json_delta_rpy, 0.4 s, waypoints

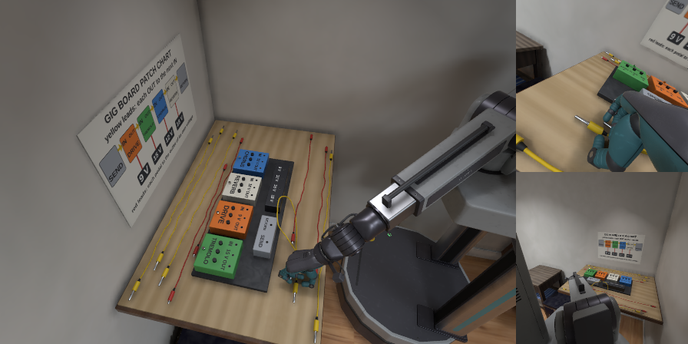R 490 464 19, -3 24 -97, 99 14 0, 10, tips 17 27 104, 17 69 105, 6 36 87, -9 32 78, -18 32 70. Base. Camera 463 849 902, 24 -65 -72, -94 -34 -1

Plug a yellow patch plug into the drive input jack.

{"arm": {"position": {"x": -1.6, "y": 5.1, "z": -9.7}, "rotation": {"roll": -0.1, "pitch": -0.1, "yaw": 0.3}, "grip": 0.12, "thumb": {"thumb_x": -0.3, "thumb_y": -0.4, "thumb_z": 0.5}, "index": {"index_x": 0.1, "index_y": 0.4, "index_z": 0.0}, "middle": {"middle_x": 0.5, "middle_y": -0.1, "middle_z": -0.3}, "ring": {"ring_x": 0.5, "ring_y": -0.9, "ring_z": -0.8}, "little": {"little_x": 0.4, "little_y": 0.1, "little_z": 0.0}}}
